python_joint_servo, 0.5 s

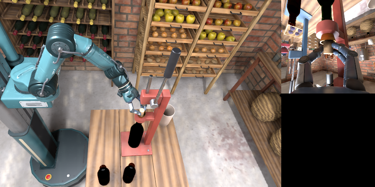R joints 43 -48 20 118 -79 30 23, 575 -177 388, 55 -45 -70, 64 77 1, 17, tips 0 -16 122, 10 15 122, -10 15 123. Torso joints 926. Camera 434 -616 1091, 17 60 -78, 99 -10 13
arm.servo_j([0.756, -0.831, 0.343, 2.062, -1.385, 0.522, 0.395])
arm.gripper.move(0.017)
arm.move_thumb(0.000, -0.016, 0.122)
arm.move_index(0.010, 0.015, 0.122)
arm.move_middle(-0.010, 0.015, 0.123)
torso.move(0.926)

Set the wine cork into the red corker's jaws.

arm.servo_j([0.756, -0.831, 0.342, 2.062, -1.384, 0.522, 0.394])
arm.gripper.move(0.032)
arm.move_thumb(0.000, -0.027, 0.122)
arm.move_index(0.010, 0.024, 0.123)
arm.move_middle(-0.010, 0.025, 0.123)
